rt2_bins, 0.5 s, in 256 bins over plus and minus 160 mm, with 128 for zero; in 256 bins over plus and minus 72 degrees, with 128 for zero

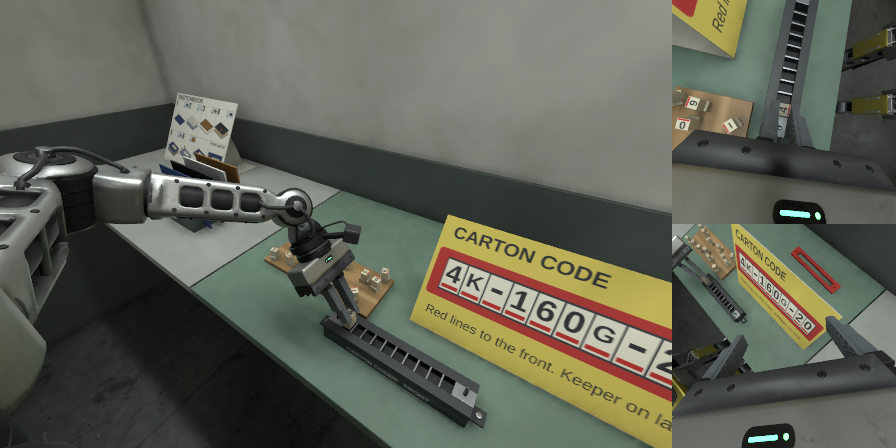R 447 -292 314, 40 47 -79, 77 -64 0, 110. L 417 181 68, -7 -57 -82, -99 13 0, 14. Base. Head 29 34. Camera 118 42 474, 73 40 -55, 48 -88 0

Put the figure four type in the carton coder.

0 128 128 128 128 128 128 0 128 128 118 128 128 128 232 128 128 128 128 128
